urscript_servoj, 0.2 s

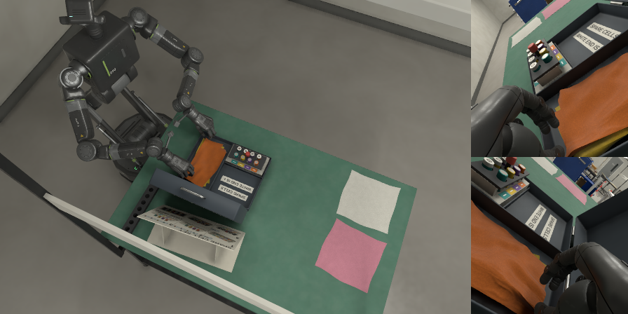R joints 50 35 -52 87 33 -58 33, 610 -183 866, 15 3 -99, 97 18 15, 22, tips 15 28 124, 24 66 125, 6 66 125, -10 40 66, -22 39 60. L joints 56 16 -68 89 12 -83 75, 567 35 865, 15 -1 -99, -97 -19 -15, 22, tips 15 -28 124, 24 -65 125, 6 -65 125, -10 -40 66, -22 -39 60. Torso joints 312. Base. Camera 1263 -658 2564, -27 36 -90, 81 58 -1
servoj([0.8759, 0.6066, -0.9140, 1.5147, 0.5752, -1.0038, 0.5828]) # right
rq_move(196) # right
set_thumb([0.015, 0.028, 0.124]) # right
set_index([0.024, 0.066, 0.125]) # right
set_middle([0.006, 0.066, 0.125]) # right
set_ring([-0.010, 0.040, 0.066]) # right
set_little([-0.022, 0.039, 0.060]) # right
servoj([0.9772, 0.2818, -1.1918, 1.5519, 0.2148, -1.4451, 1.3045]) # left
rq_move(197) # left
set_thumb([0.015, -0.028, 0.124]) # left
set_index([0.024, -0.065, 0.125]) # left
set_middle([0.006, -0.065, 0.125]) # left
set_ring([-0.010, -0.040, 0.066]) # left
set_little([-0.022, -0.039, 0.060]) # left
set_torso([0.312])
set_base([0.000, 0.000, 0.0000])

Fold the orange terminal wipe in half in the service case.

servoj([0.9053, 0.6166, -0.9323, 1.5316, 0.5974, -1.0350, 0.5926]) # right
set_little([-0.021, 0.039, 0.059]) # right
servoj([0.9890, 0.2846, -1.1801, 1.5750, 0.2319, -1.4727, 1.2945]) # left
rq_move(195) # left
set_middle([0.007, -0.066, 0.126]) # left
set_ring([-0.010, -0.040, 0.065]) # left
set_little([-0.021, -0.039, 0.059]) # left
set_base([0.000, 0.000, 0.0001])
